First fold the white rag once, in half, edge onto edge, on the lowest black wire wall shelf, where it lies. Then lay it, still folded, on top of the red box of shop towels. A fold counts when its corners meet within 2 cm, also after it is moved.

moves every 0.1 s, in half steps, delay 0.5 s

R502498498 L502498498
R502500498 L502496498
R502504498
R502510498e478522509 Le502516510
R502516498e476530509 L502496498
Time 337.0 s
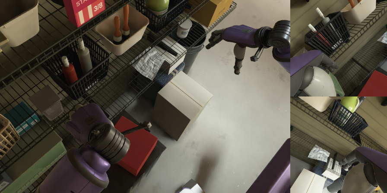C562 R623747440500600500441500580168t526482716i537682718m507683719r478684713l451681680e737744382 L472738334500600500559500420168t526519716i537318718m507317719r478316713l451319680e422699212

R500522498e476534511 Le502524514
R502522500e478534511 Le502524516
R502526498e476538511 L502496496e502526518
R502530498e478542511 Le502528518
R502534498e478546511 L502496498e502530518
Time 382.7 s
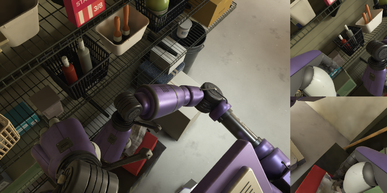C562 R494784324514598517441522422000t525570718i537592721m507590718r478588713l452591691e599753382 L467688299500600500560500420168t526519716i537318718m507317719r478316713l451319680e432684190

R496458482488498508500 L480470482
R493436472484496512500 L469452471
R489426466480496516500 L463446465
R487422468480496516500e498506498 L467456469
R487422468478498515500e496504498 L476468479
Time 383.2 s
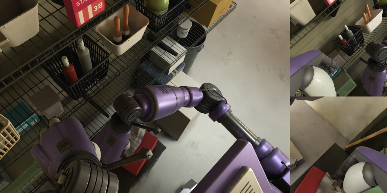C562 R493783324512598516441520422000t525570718i537592721m507590718r478588713l452591691e598753381 L467688298500600500559500420168t526519716i537318718m507317719r478316713l451319680e431684190

R485420468480500514500 L488484488
R485420470480500514500
R483420470480500514500
R485424472482500512500 L504498500
R487436478486500510500
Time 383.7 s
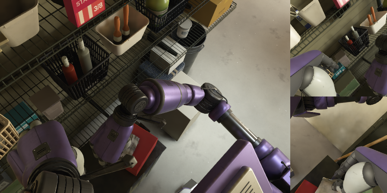C562 R489766316500600500442500418000t525570718i537592721m507590718r478588713l452591691e598753381 L458677292501600500559499420168t526519716i537318718m507317719r478316713l451319680e432683187

R490452482488500508500
R496476488
hold
hold
hold
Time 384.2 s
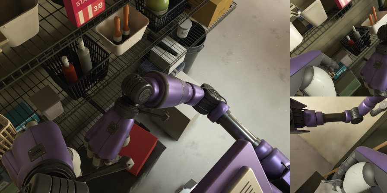C562 R484745307488598483444479420000t525570718i537592721m507590718r478588713l452591691e596752379 L457676291500600500560500420168t526519716i537318718m507317719r478316713l451319680e432682186

hold
R500498498500500502500
hold
hold
hold
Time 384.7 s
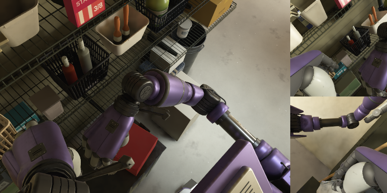C562 R482741305486597479444475421000t525570718i537592721m507590718r478588713l452591691e594751378 L457676291500600500560500420168t526519716i537318718m507317719r478316713l451319680e433682186

hold
hold
hold
hold
hold
